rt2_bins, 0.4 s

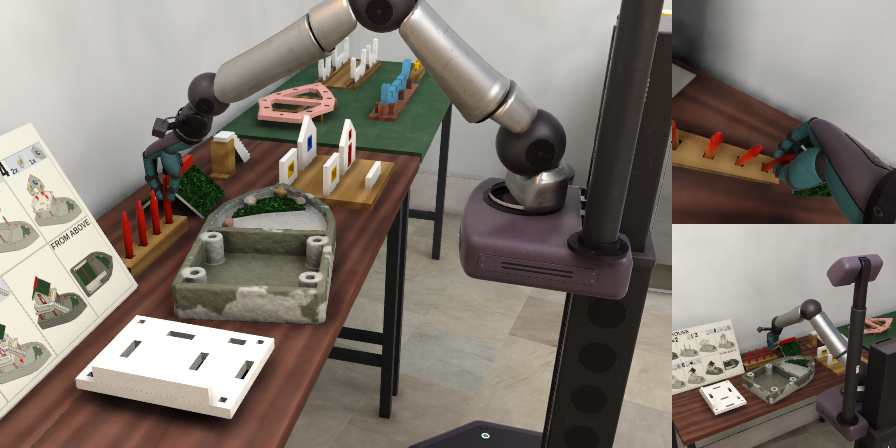R 723 76 90, 0 0 -100, 97 -24 0, 6, tips 15 36 124, 23 56 126, 7 57 126, -10 41 58, -21 41 52. Camera 50 1208 635, 25 -87 -43, -96 -29 1

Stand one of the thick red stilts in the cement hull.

0 119 132 164 128 128 128 255 128 128 128 128 128 128 128 128 128 128 128 128 128 128 128
